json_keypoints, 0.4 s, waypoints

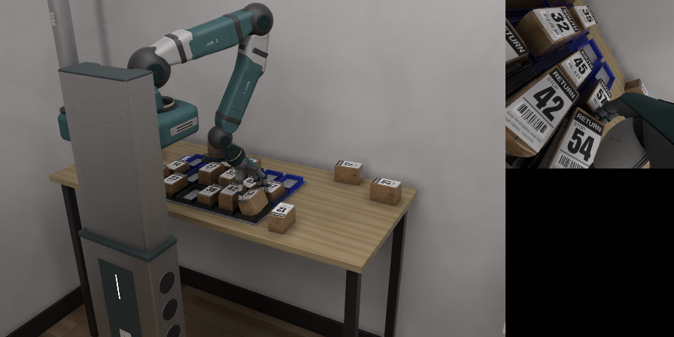R 313 -150 74, -14 -30 -94, 99 -6 -13, 96, tips 15 -15 122, 21 108 123, 4 109 124. Base. Camera -978 -1006 851, 76 50 -40, 54 -84 -3
{"arm": {"points": [329.4, -114.8, 187.6, 255.1, -146.6, 81.6, 369.9, -154.1, 66.9], "thumb": [15.3, -14.7, 121.7], "index": [20.7, 108.0, 122.6], "middle": [3.9, 108.6, 124.1]}, "base": [0.0, 0.0, 0.000]}

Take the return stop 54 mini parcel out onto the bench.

{"arm": {"points": [329.9, -115.1, 173.6, 255.6, -147.0, 67.6, 370.4, -154.4, 52.9], "thumb": [15.4, -15.1, 122.1], "index": [20.7, 108.1, 122.5], "middle": [3.9, 108.7, 124.1]}, "base": [0.1, 0.0, 0.000]}
